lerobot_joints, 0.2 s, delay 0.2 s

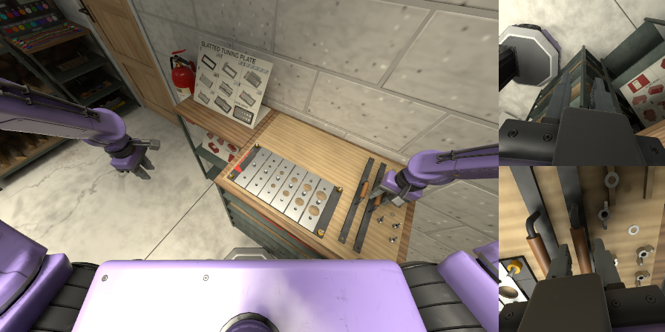R joints 159 33 -32 121 -24 -31 30, 340 -470 58, 0 0 -100, -57 -82 0, 32. L joints 159 13 -14 122 -1 -41 90, 409 353 131, -1 0 -100, 100 -4 -1, 28. Torso joints 789. Base. Head 0 58. Camera 119 -1 630, 53 0 -85, 0 -100 0
{"right_j1.pos": 159.2, "right_j2.pos": 32.5, "right_j3.pos": -32.1, "right_j4.pos": 121.5, "right_j5.pos": -24.4, "right_j6.pos": -30.5, "right_j7.pos": 29.5, "right_grip.pos": 34, "left_j1.pos": 159.2, "left_j2.pos": 12.6, "left_j3.pos": -14.0, "left_j4.pos": 122.1, "left_j5.pos": -0.7, "left_j6.pos": -41.0, "left_j7.pos": 90.1, "left_grip.pos": 30, "t1.pos": 788.6, "forward.pos": 0.0, "left.pos": 0.0, "turn_left.pos": 0.0, "pan.pos": -0.1, "tilt.pos": 58.0}

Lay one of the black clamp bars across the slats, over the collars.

{"right_j1.pos": 158.8, "right_j2.pos": 32.0, "right_j3.pos": -32.0, "right_j4.pos": 121.6, "right_j5.pos": -24.6, "right_j6.pos": -30.0, "right_j7.pos": 29.8, "right_grip.pos": 0, "left_j1.pos": 159.1, "left_j2.pos": 12.6, "left_j3.pos": -14.0, "left_j4.pos": 122.1, "left_j5.pos": -0.7, "left_j6.pos": -41.1, "left_j7.pos": 90.1, "left_grip.pos": 30, "t1.pos": 788.5, "forward.pos": 0.0, "left.pos": 0.0, "turn_left.pos": 0.0, "pan.pos": -0.1, "tilt.pos": 57.9}
